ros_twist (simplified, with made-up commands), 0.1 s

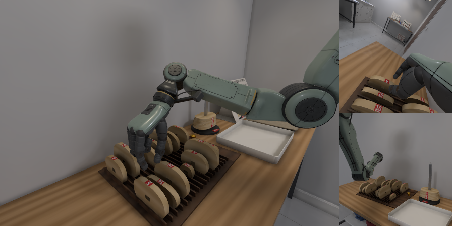R 551 287 155, -8 11 -99, 19 98 9, 11, tips 20 35 148, 21 78 150, 8 52 90, -13 49 80. Camera 285 552 416, 57 -76 -31, -81 -59 -2

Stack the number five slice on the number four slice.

twist: {linear: {x: -0.016, y: 0.054, z: -0.031}, angular: {x: -0.22, y: 0.18, z: 0.19}}
gripper: {position: 0.011}
thumb: {thumb_x: 0.000, thumb_y: 0.000, thumb_z: 0.000}
index: {index_x: 0.000, index_y: 0.000, index_z: 0.000}
middle: {middle_x: 0.000, middle_y: 0.000, middle_z: 0.000}
ring: {ring_x: 0.000, ring_y: 0.000, ring_z: 0.000}
